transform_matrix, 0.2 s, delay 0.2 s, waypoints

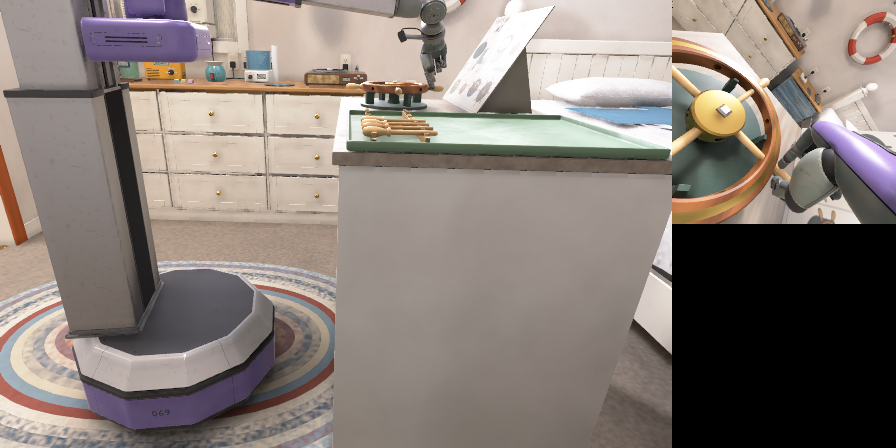R 799 84 928, 23 -5 -97, 22 98 0, 0, tips 15 35 121, 16 63 122, 7 32 70, -8 28 65, -17 30 59. Base. Camera 340 -1189 1020, 13 91 -39, 99 -13 2
matrix: -0.948 0.219 0.231 0.799 0.213 0.976 -0.051 0.084 -0.237 0.001 -0.972 0.928; gripper: 0.000; thumb: 0.015 0.035 0.121; index: 0.016 0.063 0.122; middle: 0.007 0.032 0.070; ring: -0.008 0.028 0.065; little: -0.017 0.030 0.059
base: 0.000 0.000 0.000

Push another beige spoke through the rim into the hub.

matrix: -0.800 0.564 0.203 0.766 0.546 0.826 -0.143 0.031 -0.248 -0.004 -0.969 0.961; gripper: 0.008; thumb: 0.015 0.028 0.122; index: 0.015 0.068 0.123; middle: 0.007 0.034 0.081; ring: -0.008 0.030 0.074; little: -0.018 0.031 0.067
base: 0.001 0.000 0.000
